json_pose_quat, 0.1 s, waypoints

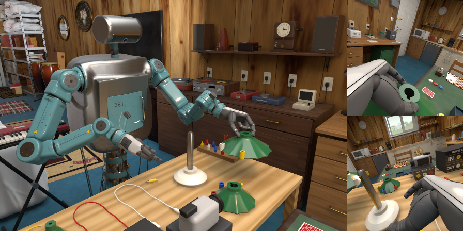R 460 -107 927, 36 74 -57, 90 -44 0, 44, tips 15 6 125, 15 87 126, 6 44 74. L 683 154 997, 69 -47 -55, -57 -82 0, 27, tips 14 -16 124, 14 -72 125, 6 -45 63. Base. Camera 1116 -676 1345, -67 68 -29, 72 70 -2
{"right": {"position": [0.460, -0.107, 0.927], "rotation": [0.244, -0.752, -0.470, -0.392], "gripper": 0.044, "thumb": [0.015, 0.006, 0.125], "index": [0.015, 0.087, 0.126], "middle": [0.006, 0.044, 0.074]}, "left": {"position": [0.683, 0.154, 0.997], "rotation": [0.141, 0.840, -0.260, 0.455], "gripper": 0.027, "thumb": [0.014, -0.016, 0.124], "index": [0.014, -0.072, 0.125], "middle": [0.006, -0.045, 0.063]}, "base": [0.000, 0.000, 0.000]}

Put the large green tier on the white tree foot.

{"right": {"position": [0.476, -0.179, 0.931], "rotation": [0.256, -0.737, -0.494, -0.384], "gripper": 0.043, "middle": [0.006, 0.044, 0.075]}, "left": {"position": [0.633, 0.111, 1.068], "rotation": [0.136, 0.843, -0.252, 0.455], "gripper": 0.012, "thumb": [0.018, -0.048, 0.115], "index": [0.019, -0.040, 0.114]}}
